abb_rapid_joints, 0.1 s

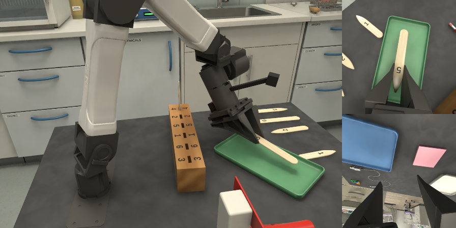R joints 2 -16 119 50 89 -28, 335 -306 122, 44 4 -90, -47 86 -19, 75. L joints -30 15 116 39 58 101, 431 370 53, 39 -38 -84, -77 -63 -8, 19. Camera 205 -132 407, 5 87 -49, 100 -7 -3
T_ROB_R: MoveAbsJ [2.3,-15.6,119.3,50.1,88.7,-28.2], vmax, fine, tool0;
T_ROB_R: g_MoveTo 75.0;
T_ROB_L: MoveAbsJ [-30.3,15.2,115.8,39.0,58.1,100.7], vmax, fine, tool0;
T_ROB_L: g_MoveTo 19.4;

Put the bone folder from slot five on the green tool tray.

T_ROB_L: MoveAbsJ [-30.3,16.0,115.5,39.6,58.1,100.3], vmax, fine, tool0;
T_ROB_L: g_MoveTo 17.9;
